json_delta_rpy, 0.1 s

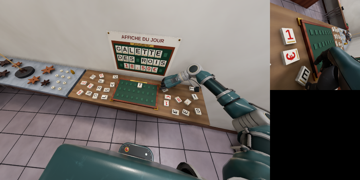R 557 -123 919, 31 21 -93, -54 84 1, 32, tips 15 14 124, 15 79 125, 6 44 74, -10 40 66, -22 39 60. Base. Camera 123 10 1465, 55 12 -82, 21 -98 0

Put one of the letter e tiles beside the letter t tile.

{"arm": {"position": {"x": 0.1, "y": -0.9, "z": -1.2}}}
